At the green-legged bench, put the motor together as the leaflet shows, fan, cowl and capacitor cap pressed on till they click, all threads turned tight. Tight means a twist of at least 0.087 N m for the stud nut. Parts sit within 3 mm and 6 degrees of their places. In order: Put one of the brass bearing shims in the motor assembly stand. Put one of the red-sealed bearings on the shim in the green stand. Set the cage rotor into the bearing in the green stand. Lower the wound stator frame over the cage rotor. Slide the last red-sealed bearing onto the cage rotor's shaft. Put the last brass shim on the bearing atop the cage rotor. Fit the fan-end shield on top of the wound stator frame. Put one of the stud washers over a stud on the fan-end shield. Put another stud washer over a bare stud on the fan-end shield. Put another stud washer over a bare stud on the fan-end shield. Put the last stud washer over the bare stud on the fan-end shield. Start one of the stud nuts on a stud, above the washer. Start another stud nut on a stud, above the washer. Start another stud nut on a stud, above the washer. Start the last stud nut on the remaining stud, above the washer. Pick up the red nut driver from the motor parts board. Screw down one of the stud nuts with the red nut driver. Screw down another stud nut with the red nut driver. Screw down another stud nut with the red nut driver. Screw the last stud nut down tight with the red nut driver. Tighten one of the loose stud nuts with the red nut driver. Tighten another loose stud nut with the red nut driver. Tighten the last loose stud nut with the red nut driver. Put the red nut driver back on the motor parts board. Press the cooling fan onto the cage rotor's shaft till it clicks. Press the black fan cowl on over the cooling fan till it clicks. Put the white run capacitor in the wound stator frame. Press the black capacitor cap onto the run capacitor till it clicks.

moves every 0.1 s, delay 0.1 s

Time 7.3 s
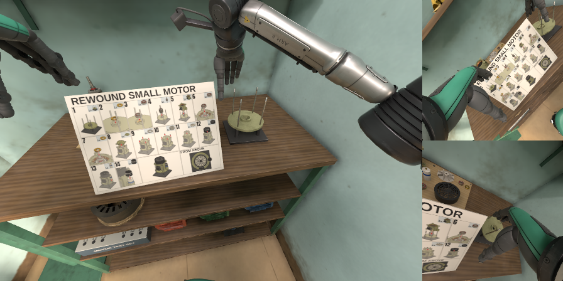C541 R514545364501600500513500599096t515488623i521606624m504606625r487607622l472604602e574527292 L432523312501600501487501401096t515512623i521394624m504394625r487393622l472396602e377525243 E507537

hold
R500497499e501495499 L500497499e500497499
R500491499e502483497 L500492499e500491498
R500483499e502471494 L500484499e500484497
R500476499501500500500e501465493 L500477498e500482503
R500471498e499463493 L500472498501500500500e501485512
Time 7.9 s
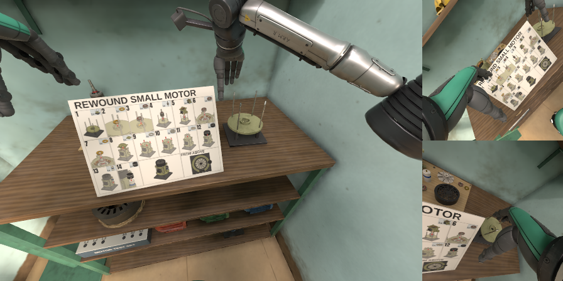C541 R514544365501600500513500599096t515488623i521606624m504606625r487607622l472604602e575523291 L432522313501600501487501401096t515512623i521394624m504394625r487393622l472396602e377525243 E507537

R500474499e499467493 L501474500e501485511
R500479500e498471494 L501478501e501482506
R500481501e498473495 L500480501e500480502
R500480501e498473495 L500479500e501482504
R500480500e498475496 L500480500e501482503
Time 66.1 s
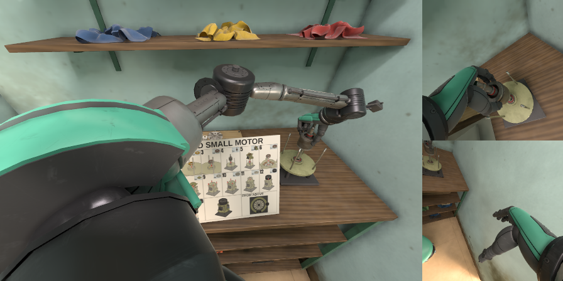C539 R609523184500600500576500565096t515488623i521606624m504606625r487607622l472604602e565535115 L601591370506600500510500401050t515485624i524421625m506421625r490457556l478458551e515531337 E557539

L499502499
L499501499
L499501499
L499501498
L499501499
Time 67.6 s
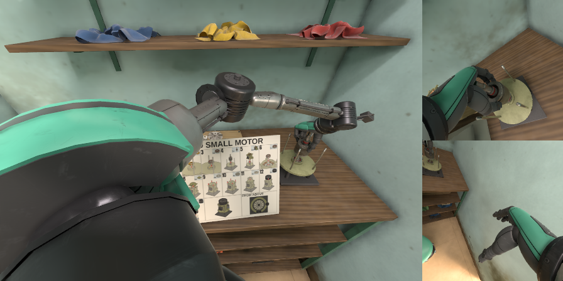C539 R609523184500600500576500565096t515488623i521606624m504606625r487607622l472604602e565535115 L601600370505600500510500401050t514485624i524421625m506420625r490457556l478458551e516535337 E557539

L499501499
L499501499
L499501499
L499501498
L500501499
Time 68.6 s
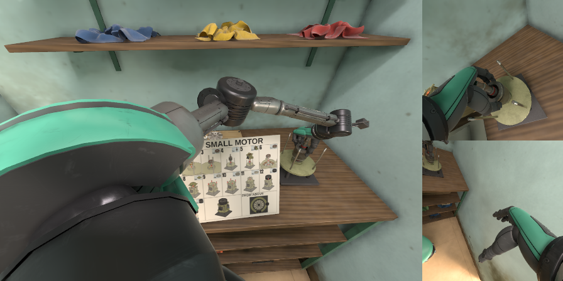C539 R609523184500600500576500565096t515488623i521606624m504606625r487607622l472604602e565535115 L601605370506600501510500401050t514485624i524421625m506420625r490457556l478458551e517538336 E557539

L499496499t507453482i497526494
hold
hold
hold
L499496499
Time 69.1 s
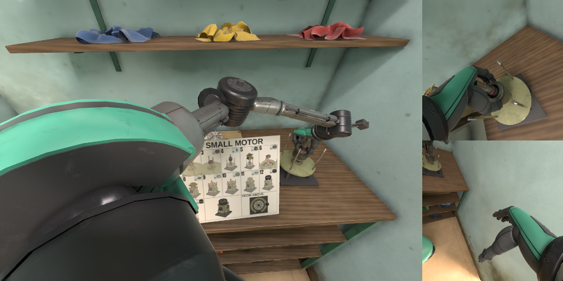C539 R609524184500600500576500565096t515488623i521606624m504606625r487607622l472604602e565535115 L601606370505600500510500401050t516485625i525421625m506421625r490457556l478458551e517538336 E557539

hold
R499500499 L499499499t503460488i497521496m500520494
Lt501484498i499508499m500508499
Lt500501500i500499500m500499500
Lt500501500i500499500m500499500
Lt500501500i500498500m500498500
Lt500501500i500498500m500498500
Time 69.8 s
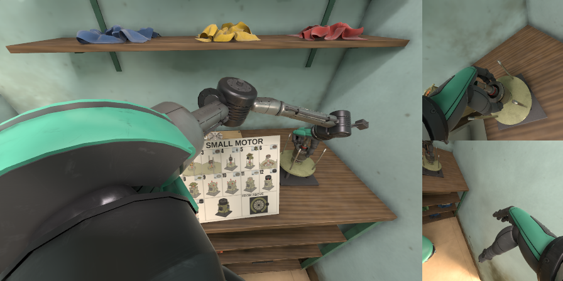C539 R609524184500600500576500565096t515488623i521606624m504606625r487607622l472604602e565535116 L601606370506600501510500401053t517487625i525419625m506420626r490457556l478458551e517538336 E557539

Lt500504499i500495500m500495500r500501501l500500501
Lt499509499i499490499m500489499r500502504l500502504
Lt499507500i499492500m500492500l500501503
Lt499504500i499497500m500497500r500501506l501502505
Lt499500500i500502500m500502500l501500503
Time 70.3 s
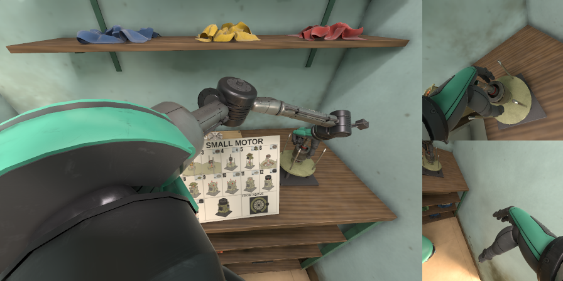C539 R609524184500600500576500565096t515488623i521606624m504606625r487607622l472604602e565535116 L601606370506600501510500401072t516496624i524409625m506409625r490459559l478460554e517538337 E557539

Lt499498500i500504500m500503500l500500503
Lr500500502l500500502
L500495500t500499500r500500502
L500489500r500500502l501500501
L500481500r500500502l501500501
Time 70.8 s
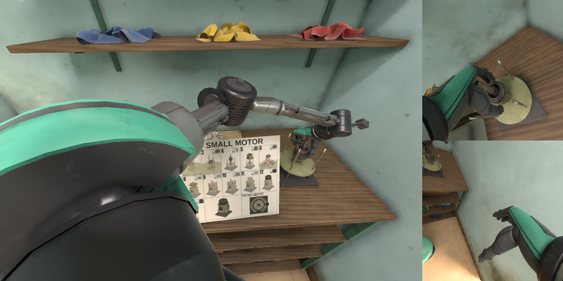C539 R609524184500600500576500565096t515488623i521606624m504606625r487607622l472604602e565535116 L601605370506600501510500401067t515494624i524412625m506412625r490459564l478460558e517538337 E557539

L500478500
L500478500r500501501
L500482500l500501501
L500485500
L500488501
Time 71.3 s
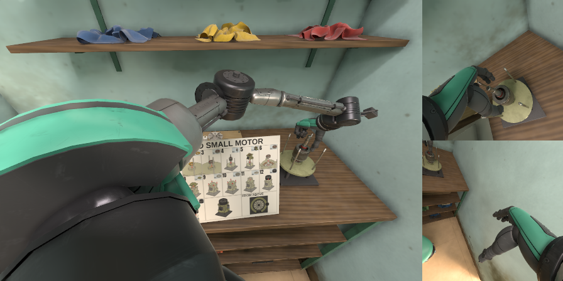C539 R609524184500600500576500565096t515488623i521606624m504606625r487607622l472604602e565535116 L601595370506600500510500401067t515494624i524412625m506412625r490460566l479461559e516534338 E557539

L500493501
hold
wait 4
L500501500
L501501500
hold
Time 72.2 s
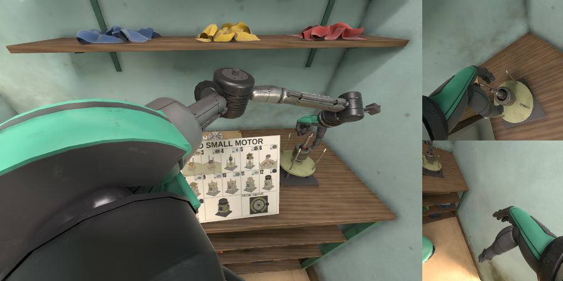C539 R609524184500600500576500565096t515488623i521606624m504606625r487607622l472604602e565535116 L601593370506600500510500401067t515494624i524412625m506412625r490460566l478461560e516533338 E557539

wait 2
Li500499500
Lt500508500i500489498m500495499r500500503
Lt497524496i499474492m500482496r499494523l501502509
Lt500535489i498464485m499467489r497463546l498485537
Lt500533484i497468484m498467486r494425541l493445543
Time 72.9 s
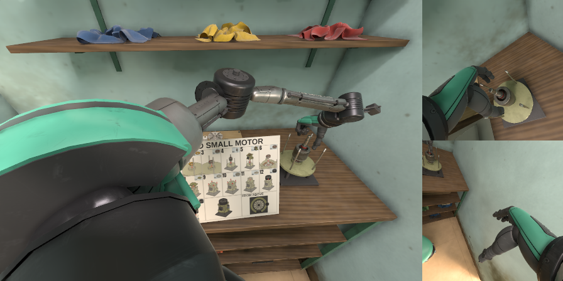C539 R609524184500600500576500565096t515488623i521606624m504606625r487607622l472604602e565535116 L601593370506600500510500401083t514502624i524402623m506406624r490460572l479462561e516533337 E557539

Lt500521486r497420517l488418519
Lt500509492m499487492r501447497l490428491
Lt501503496i500498498l497465482
Lr502489494l502490490
L497499501500499500500t501496503i500506505m500505504r500500502l504502502
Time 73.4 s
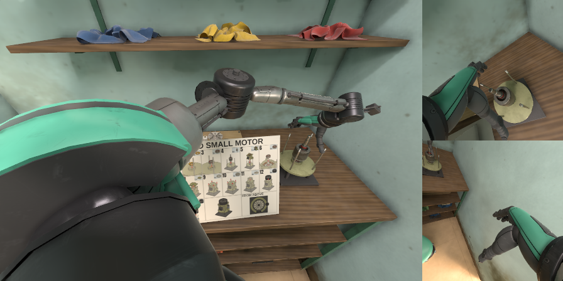C539 R609524184500600500576500565096t515488623i521606624m504606625r487607622l472604602e565535116 L601593370506600500510500401096t514536608i521370607m504371609r487377609l468380590e516533338 E557539

L491496504500497500500i500506505
L482492507501495500500t500496504r500504504
L474489511501492501500t500495504i500506505m500505504r500504503
L466488514501489501500
L458489517501486501500m500503503r500502502e474492513
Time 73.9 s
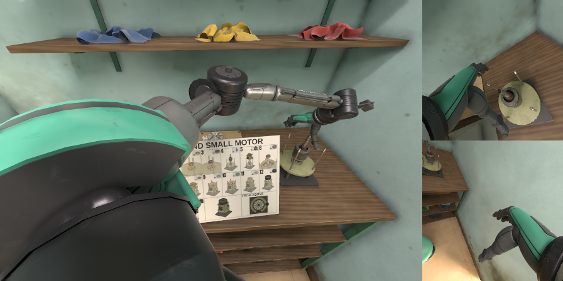C539 R609524184500600500576500565096t515488623i521606624m504606625r487607622l472604602e565535116 L595591372505600502517501401096t515531611i521377613m504376614r487377611l471382592e511532340 E557539

L452494519501484501500t500497502e470494514
L449500520501483502500t500498501i500503501m500501500e469498512
L448506520501483502500t500501499i500500499m500501500e470502511
L449508521502483502500t499500500e470502508
L448509521501483502500i500498499
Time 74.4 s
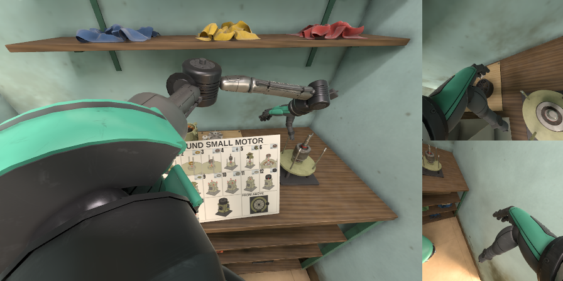C539 R609523184500600500576500565096t515488623i521606624m504606625r487607622l472604602e565535116 L571588382503600505543504410096t516527614i521382616m504380616r487379613l472382592e496529346 E557539

L448509521501483502500t500498501
L448509521501483502500
L449509521501483503500
L449509521501483503500
L449508521501484503500e476502501
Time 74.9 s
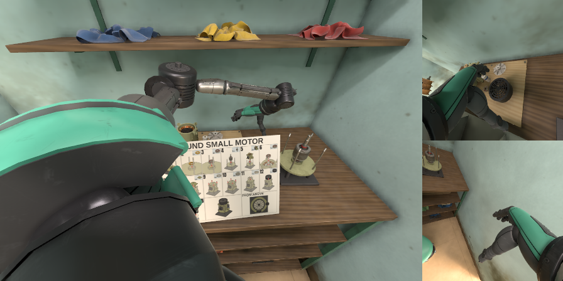C539 R609523184500600500576500565096t515488623i521606624m504606625r487607622l472604602e565535116 L544593392498600507567507426096t515526615i521380615m504380616r487379613l472382592e481532349 E557539

L449508521501484502500e477501500
L449508520501483502500e478502499
L449509520500483502500
L449509521500483503500
L449509522500483503500
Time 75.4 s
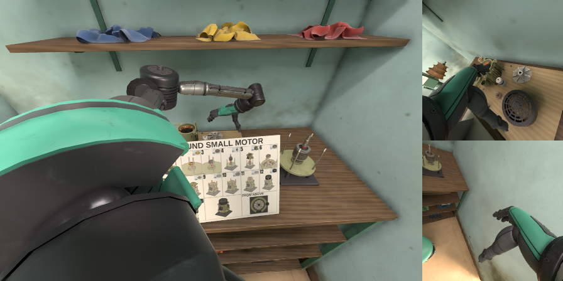C539 R609523184500600500576500565096t515488623i521606624m504606625r487607622l472604602e565535116 L521597402493599508584510447096t515526615i521380615m504380616r487379613l472382592e469534349 E557539

L450509522501483503500
L450509521501484502500
L451508520500484502500
L453507519500485502500
L459507517500487502500
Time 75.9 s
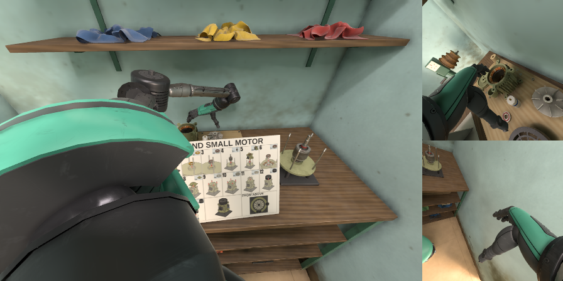C539 R609523184500600500576500565096t515488623i521606624m504606625r487607622l472604602e565535116 L492602414487599504596514476096t515526615i521380615m504380616r487379613l472382592e464536348 E557539

L465506515500488502500
L471504513500490502500
L477503510500492501500
L482503507501494501500
L487502505501496501500
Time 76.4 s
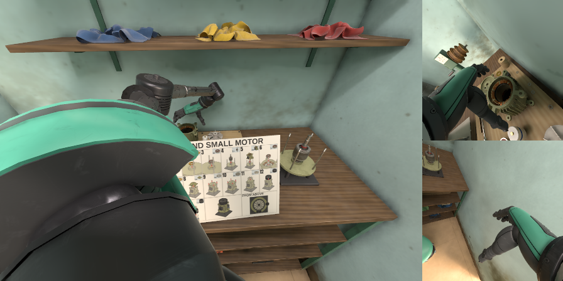C539 R609523184500600500576500565096t515488623i521606624m504606625r487607622l472604602e565535116 L474605421484599500599516496096t515526615i521380615m504380616r487379613l472382592e466539348 E557539

L492501504500498501500
L495501502
L498501501500499500500
L499500500
hold
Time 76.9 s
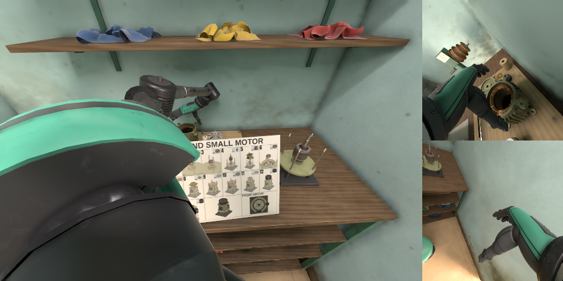C539 R609523184500600500576500565096t515488623i521606624m504606625r487607622l472604602e565535116 L470606422483599500599517500096t515526615i521380615m504380616r487379613l472382592e467540348 E557539

hold
L501507500e505500501
L501516500500500501500e510505501
L502522501500499501500e515509500
L501523501
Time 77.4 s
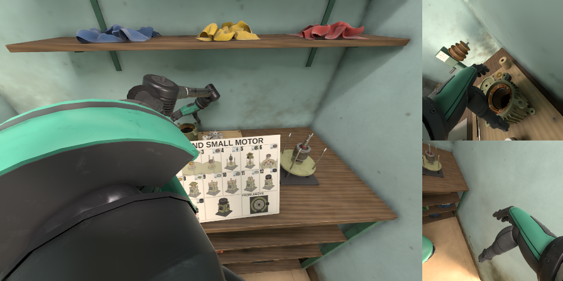C539 R609523184500600500576500565096t515488623i521606624m504606625r487607622l472604602e565535116 L470609422483598500598517500096t515526615i521380615m504380616r487379613l472382592e469540349 E557539

L501521500
L500515499
L500509500
L500505500
L500502500
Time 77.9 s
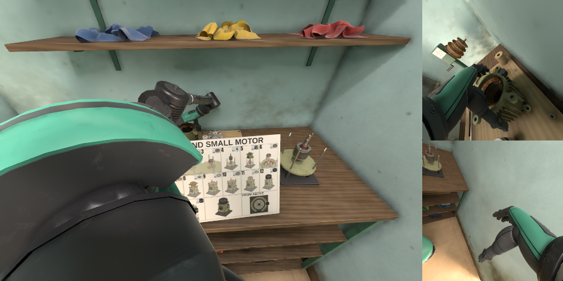C539 R609523184500600500576500565096t515488623i521606624m504606625r487607622l472604602e566535116 L471617422482598500598518501096t515526615i521380615m504380616r487379613l472382592e475545348 E557539

L500501500
hold
hold
Lt500498501i500503502m500502502r500504502l500503503
Lt500496503i500505504m500504504r500506504l500505504
Ll500505504
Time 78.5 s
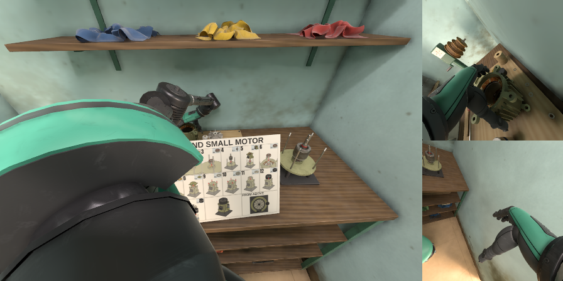C539 R609523184500600500576500565096t515488623i521606624m504606625r487607622l472604602e566535116 L471618422482598500598518501096t516525615i521381616m504381617r487381614l472384593e475545348 E557539

Li500505503m500505503r500504503l500505504
Lt500498501i500507504m500506503r500505503l500505504
Li500507504m500506503r500505503l500506504
Lt500497501m500505503r500505503l500505504
Lt500497502i500501500m500505503r500505503l500504503
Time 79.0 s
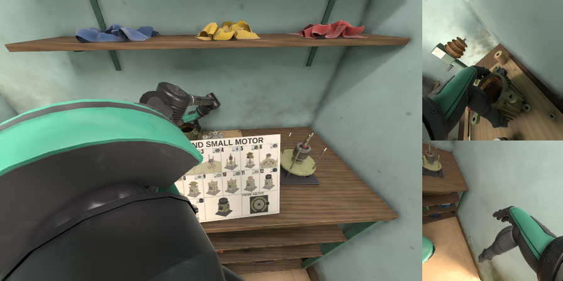C539 R609523184500600500576500565096t515488623i521606624m504606625r487607622l472604602e566535116 L470618422482598500598518501096t515521618i521388621m504389623r488389619l472393600e475545348 E557539

Lt500497502i500500499m500505502r500505502l500504503
Lt500496502m500505501r500506501l501504503
Lt500495503m500501500r500505500
Lt500497502i500499500r500501500l501500500
Lt500482504i500508503m500506501r500501501l500499499
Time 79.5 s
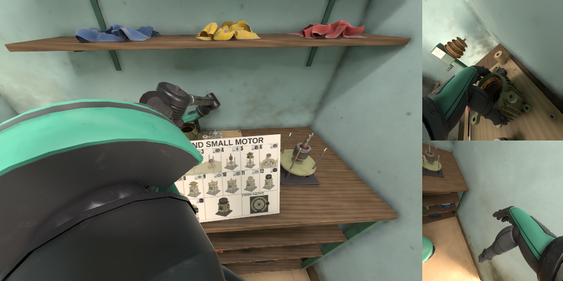C539 R609523184500600500576500565096t515488623i521606624m504606625r487607622l472604602e566535116 L471618422482598500598518501096t515518621i521388621m504392624r487395621l472398604e475545348 E557539

Lt500462505i499518505m500512502
Lt501449502i499526506m500517502r501509502
Li499526505m500519502r501510502
Lt500455500
Lt499455500r501510502
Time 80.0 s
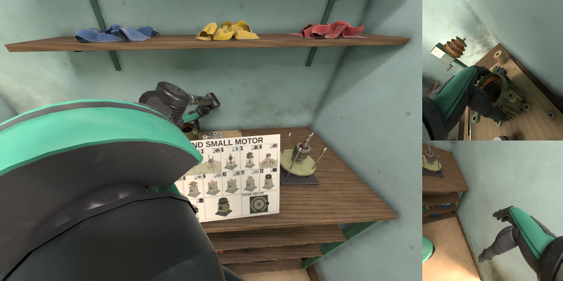C539 R609523184500600500576500565096t515488623i521606624m504606625r487607622l472604602e565535116 L471618423483599500599517501096t516512623i522390621m504391624r487394621l473400605e475545349 E557539

hold
hold
L498499500
L498498500t498457500m501521502r502512503
L498496500
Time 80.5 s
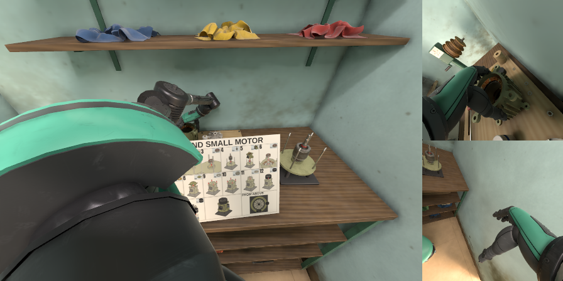C539 R609523184500600500576500565096t515488623i521606624m504606625r487607622l472604602e565535116 L471618423484599500599516500096t517511623i522389621m503390624r486393621l473400605e474544349 E557539

L498494500
L498492500
L498490500
L498488499t497458500i497526505m502521501r503511502
L498487499
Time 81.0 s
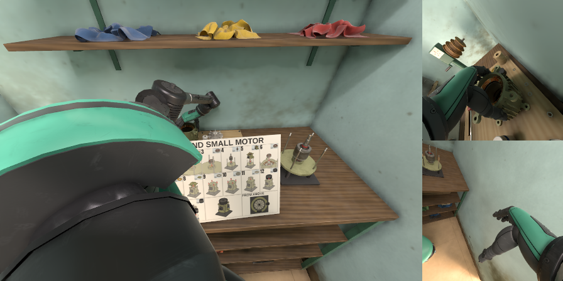C539 R609522184500600500576500565096t515488623i521606624m504606625r487607622l472604602e566535115 L471617422484599500599516500096t518511623i522390621m503391625r487394622l473400605e473543348 E557539

L499486498t494458500
L501486497
L501488497t492458500m503521501
L502485498
hold
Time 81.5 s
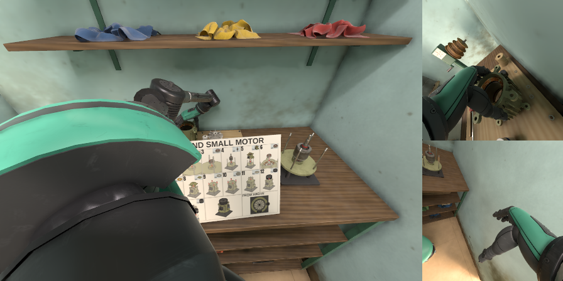C539 R609522184500600500576500565096t515488623i521606624m504606625r487607622l472604602e566535115 L471615422483599500599517501096t518511623i522390621m503391625r487394622l473400605e472543348 E557539

Lt500453499i498524505m500517501r501507502
hold
L501493497500503501500
L501492496500507501500
L501491495499511501500t498448499i499529507m502522500l499500500
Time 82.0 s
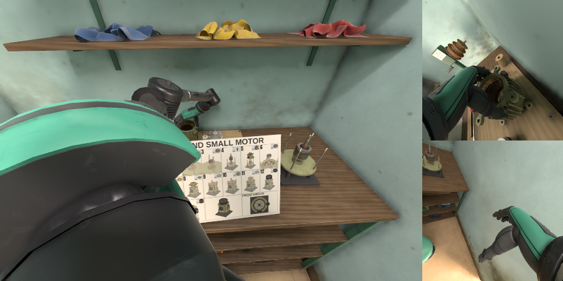C539 R609522184500600500576500565096t515488623i521606624m504606625r487607622l472604602e566535115 L471613422483598501598517499096t520507624i522394623m503394625r487397623l473400604e471542348 E557539

L501491495499513500500i499529506l499503502
L502492494500516500500
L502492494500519500500
L502492494499520500500
L502491494499520500500
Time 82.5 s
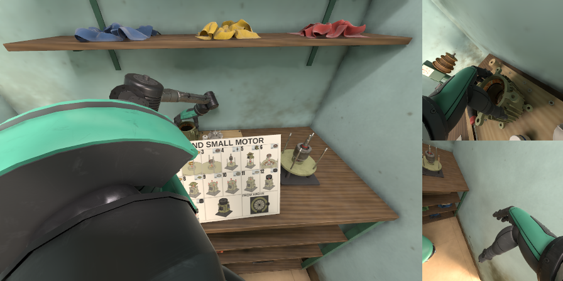C539 R609522184500600500576500565096t515488623i521606624m504606625r487607622l472604602e566535115 L471613421483598505594517472096t519509624i523395624m502394625r487397623l472403606e458538346 E557539

L502491494500519500500
L501492494500519499500
L501492494500520499500
L501492494500520500500
L501492493500520500500
